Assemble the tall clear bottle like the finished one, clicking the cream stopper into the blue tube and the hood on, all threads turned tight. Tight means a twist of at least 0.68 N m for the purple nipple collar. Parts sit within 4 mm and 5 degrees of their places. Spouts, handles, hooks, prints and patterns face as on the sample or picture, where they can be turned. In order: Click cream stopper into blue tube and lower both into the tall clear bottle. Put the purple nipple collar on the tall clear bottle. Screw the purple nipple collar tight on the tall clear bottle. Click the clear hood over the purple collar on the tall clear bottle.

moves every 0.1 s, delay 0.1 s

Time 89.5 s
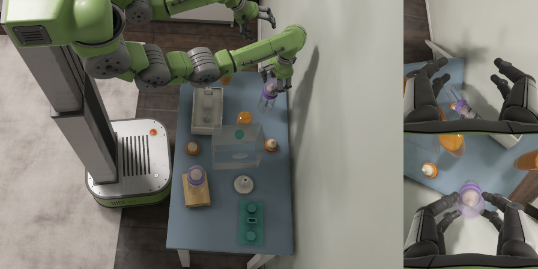C565 R565808442493600496455500589039t520472645i518527645m482526645r482473645e487746417 L557801503563577499577437505085t519551646i518450647m482450647r482550647e433766495

R474515495
R474516494
R474516494
R473517494i500461482m500461481r500540480
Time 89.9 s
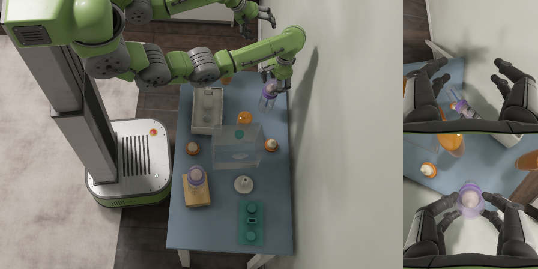C565 R565809443493600496455501589039t520472645i518527645m482526645r482473645e487746418 L557801503563577499577437505085t519551646i518450647m482450647r482550647e433766495

R474512493501501502500 L497501499
R474511493501502503500 L498501499
R474512494
hold
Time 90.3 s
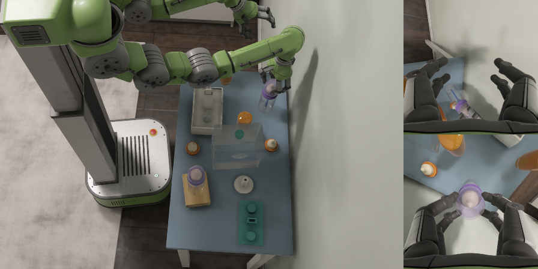C565 R565809442494600497455501589039t520472645i518527645m482526645r482473645e487747417 L556801503563577499577437505085t519551646i518450647m482450647r482550647e433766495

hold
hold
R473511495500501504500
R474510494
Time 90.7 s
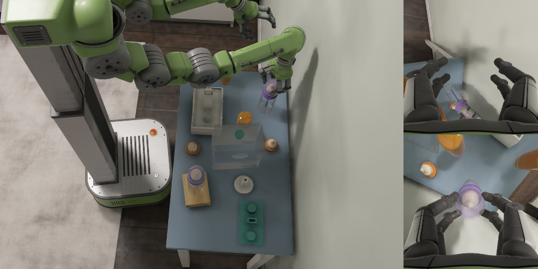C565 R565809442494600497455500589039t520472645i518527645m482526645r482473645e487747417 L556801503563577499577437505085t519551646i518450647m482450647r482550647e433766495

hold
R473511492
hold
hold
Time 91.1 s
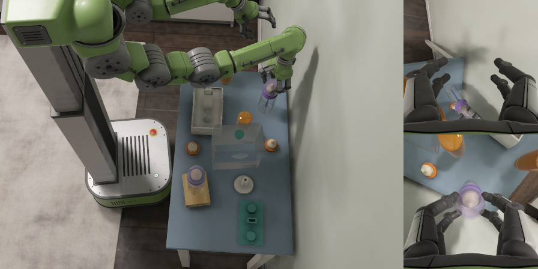C565 R564809442493600496455500589039t520472645i518527645m482526645r482473645e487747417 L557801503563577499577437505085t519551646i518450647m482450647r482550647e433766495

hold
hold
hold
hold
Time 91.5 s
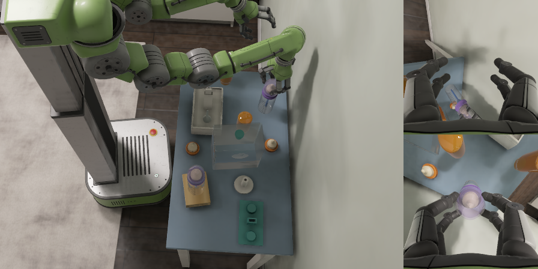C565 R564808442493600496455500589039t520472645i518527645m482526645r482473645e487747417 L556801503563577499577437505085t519551646i518450647m482450647r482550647e433766495

R475513494
R475514494
R474515494
R473517494
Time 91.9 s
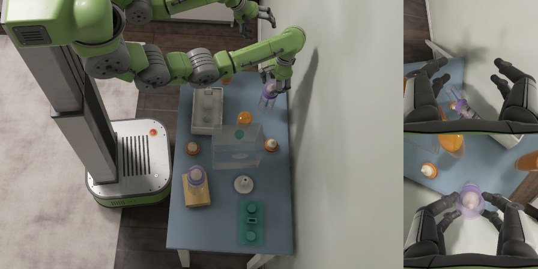C565 R565808442493600496455500589039t520472645i518527645m482526645r482473645e487746417 L556801503563577499577437505085t519551646i518450647m482450647r482550647e433766495

R473518494
R475512493500501502500 L498501499
R474512494500502503500 L498501499
hold
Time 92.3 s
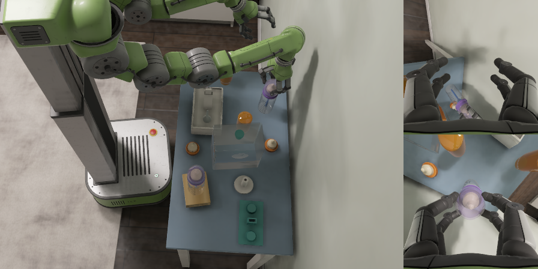C565 R564808442495600497455501589039t520472645i518527645m482526644r482473645e486747417 L556800503563577499577437505085t519551646i518450647m482450647r482550647e433766495

hold
hold
hold
Rm500460480r500541479
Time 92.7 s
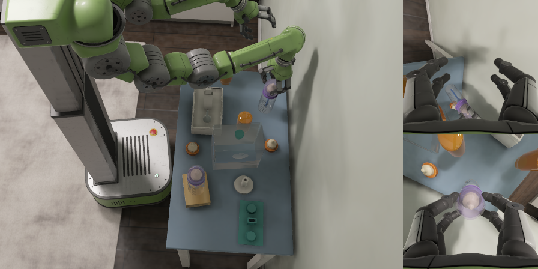C565 R565808442494600497455500589039t520472645i518527645m482526644r482473645e486747417 L556800503563577499577437505085t519551646i518450647m482450647r482550647e433766495

hold
hold
R475511494500501504500
R474510494
R475510494
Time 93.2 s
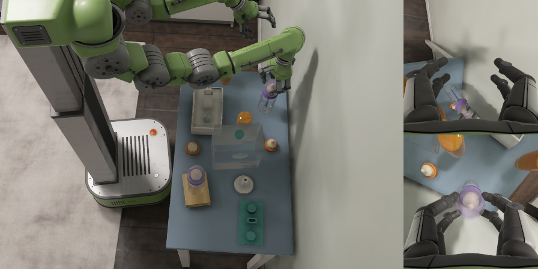C565 R564808442494600496455500589039t520472645i518527645m482526644r482473645e487747417 L556800503563577499577437505085t519551646i518450647m482450647r482550647e433766495

R476510495
hold
hold
R474512494
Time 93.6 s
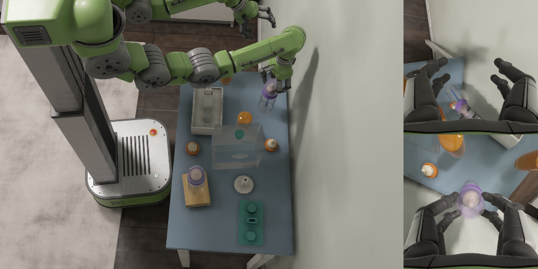C565 R565808442494600496455500589039t520472645i518527645m482526644r482473645e487746417 L556800503563577499577437505085t519551646i518450647m482450647r482550647e433766495

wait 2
R474512494
R474513494
R474514494
R474515494
R473515494
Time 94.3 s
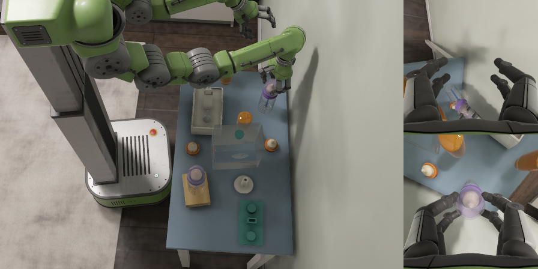C565 R565808442493600496455500589039t520472645i518527645m482526644r482473645e487746417 L556800503563577499577437505085t519551646i518450647m482450647r482550647e433766495

R473517494
R473519495
R475512494500501503500 L498501499
R473512493
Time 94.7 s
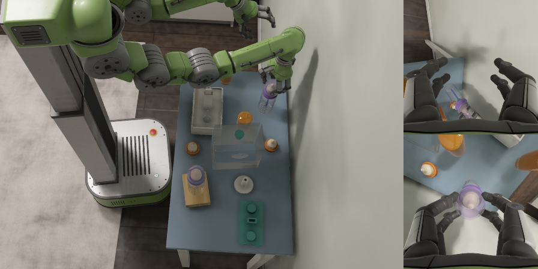C565 R565809442494600497454500589039t520472645i518527645m482526644r482473645e487747417 L556800503563577499577437505085t519551646i518450647m482450647r482550647e433766495

hold
hold
hold
hold
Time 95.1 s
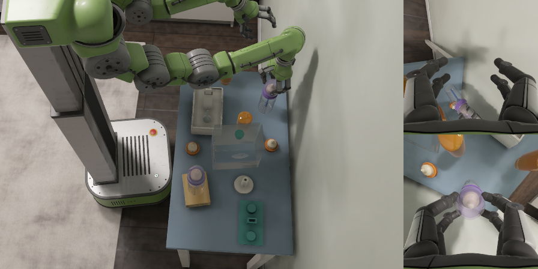C565 R565809442494600497455500589039t520472645i518527645m482526644r482473645e486747417 L557800503563577499577437505085t519551646i518450647m482450647r482550647e433766495

R474511495500502504500
R475510495
R475510495
R475510495
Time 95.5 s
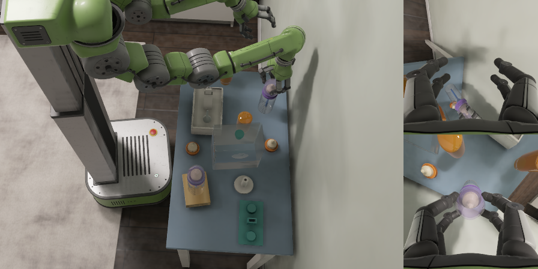C565 R564808442493600497455500589039t520472645i518527645m482526644r482473645e487747417 L556800503563577499577437505085t519551646i518450647m482450647r482550647e433766495

R474511495
hold
hold
hold
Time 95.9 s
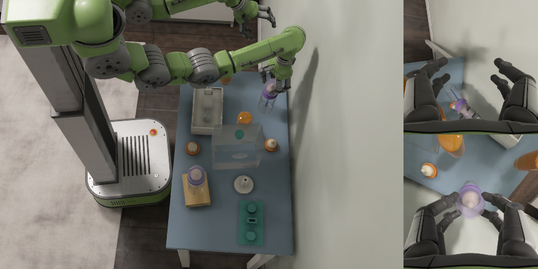C565 R564808442493600496455500589039t520472645i518527645m482526644r482473645e487747417 L556800503563577499577437505085t519551646i518450647m482450647r482550647e433766495

Ri499461483
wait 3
R474512494
R474513494
R474515494
R474515495
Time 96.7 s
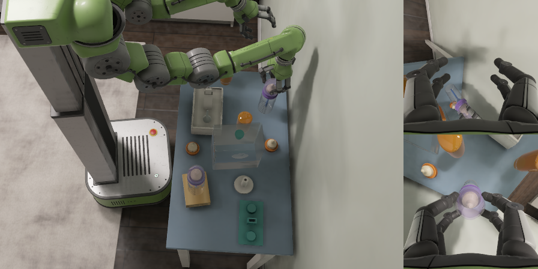C565 R564808442493600496455500589039t520472645i518527646m482526644r482473645e487747417 L556800503563577499577437505085t519551646i518450647m482450647r482550647e433766495

R474516495
R474518494
R473519494
R474512494500501503500 L498501499
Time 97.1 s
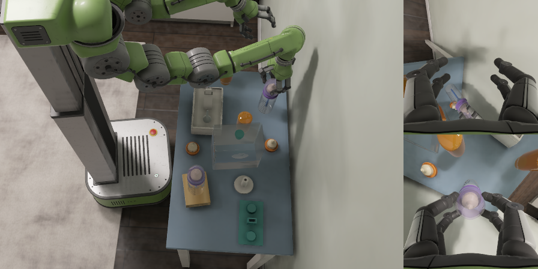C565 R565809442494600496455501589039t520472645i518527646m482526644r482473645e487746417 L556800503563577499577437505085t519551646i518450647m482450647r482550647e433766495

R473512494
hold
hold
hold
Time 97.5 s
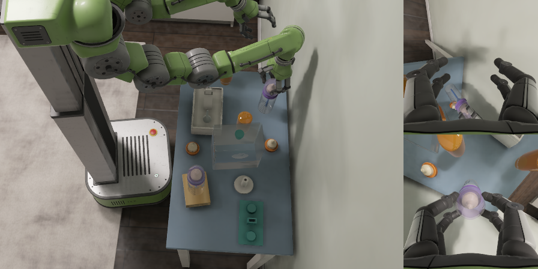C565 R565809442495600496455501589039t520472645i518527646m482526644r482473645e486747417 L556800503563577499577437505085t519551646i518450647m482450647r482550647e433766495

hold
R473511494501502505500
R474510494
R475509495
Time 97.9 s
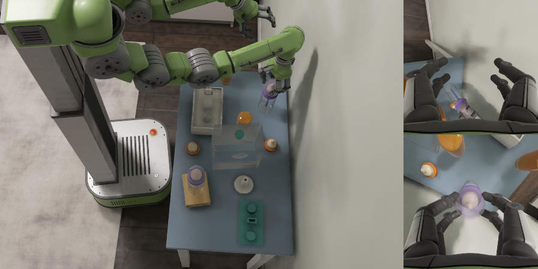C565 R564809442494600496455501589039t520472645i518527646m482526644r482473645e487747417 L556800503563577499577437505085t519551646i518450647m482450647r482550647e433766495

R475508495500501504500
R475509495499501505500
R474510494499501506500
hold
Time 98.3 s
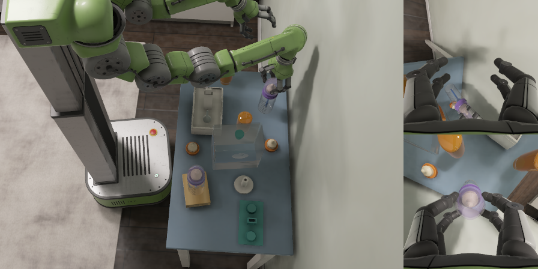C565 R565808442492600496455500589039t520472645i518527646m482526644r482473645e488745418 L556800503563577499577437505085t519551646i518450647m482450647r482550647e433766495

hold
hold
R471511494
R471512494501502503500
hold
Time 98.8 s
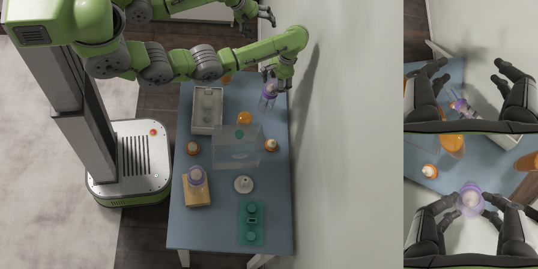C565 R565808442490599495455500589039t520472645i518527646m482526644r482473645e489744418 L556800503563577499577437505085t519551646i518450647m482450647r482550647e433766495

R472512495
R472511495
hold
hold
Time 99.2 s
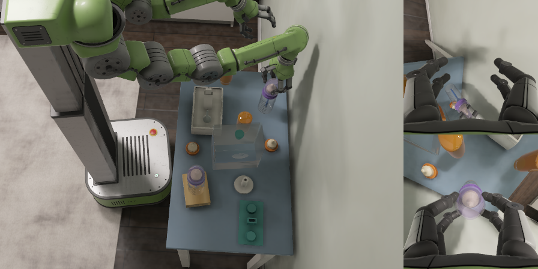C565 R565809443491599495455500589039t520472645i518527646m482526644r482473645e489743418 L556800503563577499577437505085t519551646i518450647m482450647r482550647e433766495

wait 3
R470510494
R469510493
hold
R471511494
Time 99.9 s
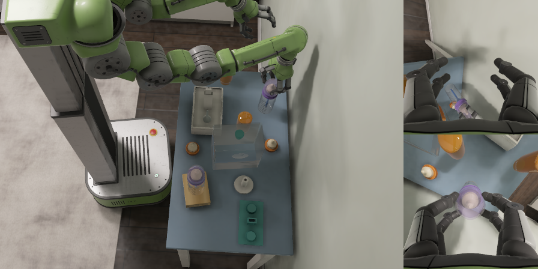C565 R564809442490599495455500589039t520472645i518527646m482526644r482473645e489744418 L556800503563577499577437505085t519551646i518450647m482450647r482550647e433766495

hold
R471513494
R472513494501502502500
R472515494501502501500
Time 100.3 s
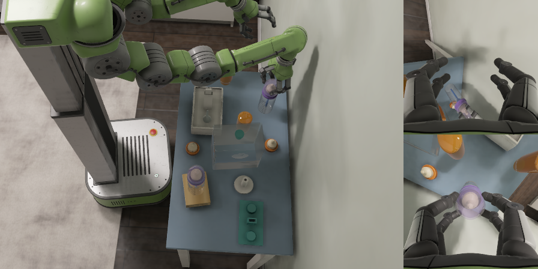C565 R564809442491599495455500589039t520472645i518527646m482526644r482473645e488745418 L556800503563577499577437505085t519551646i518450647m482450647r482550647e433766495

R473516494501501501500
R473517494501501501500
R473519494
R476513493500501502500 L498501499
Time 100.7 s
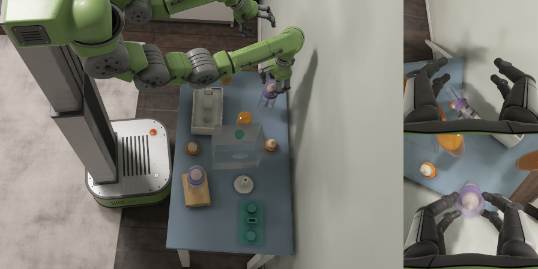C565 R564810442495600496455501589039t520472645i518527646m482526644r482473645e487747417 L556799503563577499577437505085t519551646i518450647m482450647r482550647e433766495

R475513494500501503500
R475513494
hold
hold
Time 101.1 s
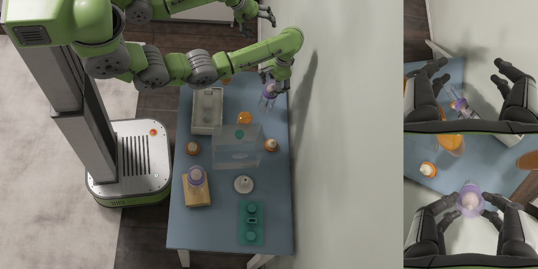C565 R564809442495600497455501589039t520472645i518527646m482526644r482473645e486748417 L556799503563577499577437505085t519551646i518450647m482450647r482550647e433766495

hold
hold
hold
R475515494
R475517494501501503500
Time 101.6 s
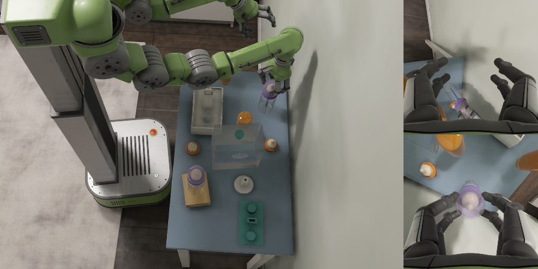C565 R564809442495600497455501589039t520472645i518527646m482526644r482473645e486748417 L556799503563577499577437505085t519551646i518450647m482450647r482550647e433766495

R475519494
R474521494
R474523494
R473524494500502505500m499460479r499542478
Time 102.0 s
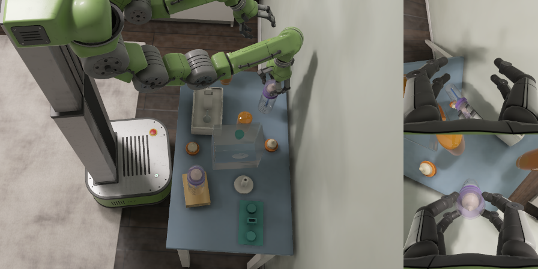C565 R565810442496600497455501589039t520472645i518527646m482526644r482473645e486748417 L556799503563577499577437505085t519551646i518450647m482450647r482550647e433766495

Rt498529488i500458479m500460482r500542480
hold
Rt498530487i500457478m500460481r500543479
R473516494
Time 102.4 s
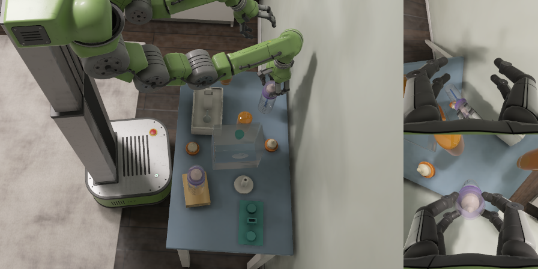C565 R565812442495600497455500589039t520472645i518527645m482526644r482473645e486748417 L556799503563577499577437505085t519551646i518450647m482450647r482550647e433766495

hold
R474516494
Rt499519494i500473490m500474491r500528490
R474514494t500503499i500495499m500495499r500505499
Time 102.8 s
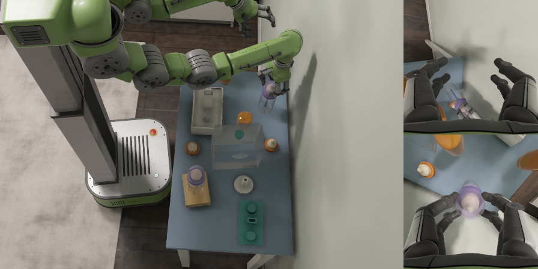C565 R564812442495600497455500589039t520472645i518527645m482526644r482473645e486748417 L556799503563577499577437505085t519551646i518450647m482450647r482550647e433766495

R474513494t500499500i500501500m500501500r500499500
Rt500499500i500501500m500501500r500499500
R475511494t500499500i500501500m500501500r500499500
R475506494t500498500i500502500m500502500r500498500
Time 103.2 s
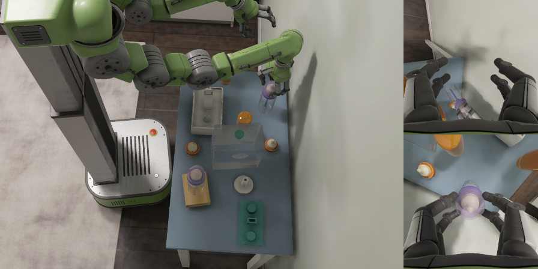C565 R564812442494600497455500589043t520470646i518529646m482528644r482470645e486748417 L556799503563577499577437505085t519551646i518450647m482450647r482550647e433766495

R475498494500501502500t499492500i500509500m500508501r500492500
R475488492500500500500t499486501i500516501m500515502r500485501
R474485491501499496500t499483501i500518501m500519502r500482501
R474482491504500488500i500513501
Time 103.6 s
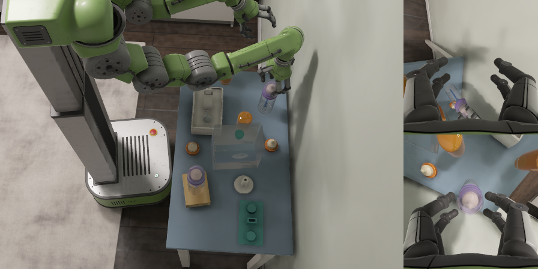C565 R564807442496600497455501589059t519462646i518537646m482536646r482463646e485749416 L556799503563578499577437505085t519551646i518450647m482450647r482550647e433766495

R471485491507500483500i500507500m500508500
R464494487507500480500
R462497486508500478500m500502500
R469496489507500480500
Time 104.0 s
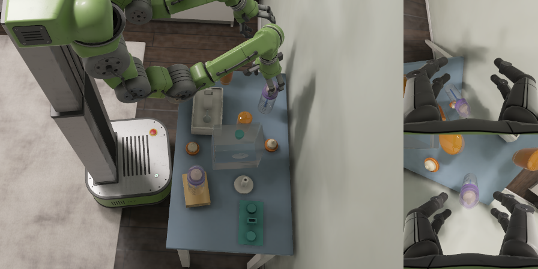C565 R554798438523597508456503590084t519450647i518550647m482550646r482450646e460766407 L556799503563577499577437505085t519551646i518450647m482450647r482550647e433766495

R480496493505500486500
R489500497503500493500
R495502500501500497500
hold
